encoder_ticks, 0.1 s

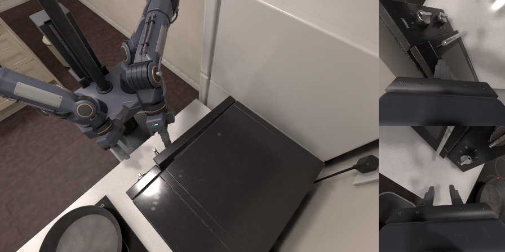R joints -15 8 10 132 106 -31 -143, 422 -132 1029, 60 3 -80, 57 -72 40, 38. L joints -10 34 36 82 -51 59 107, 552 -25 1154, 50 -21 -84, -63 58 -52, 0. Torso joints 532. Camera 759 -128 1699, -33 32 -89, 71 70 -1
1876,2141,2162,3549,3252,1692,416,38,1929,2430,2463,2975,1471,2715,3264,0,532

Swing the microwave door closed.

1878,2144,2161,3547,3253,1694,414,38,1919,2459,2451,2932,1461,2719,3253,0,532
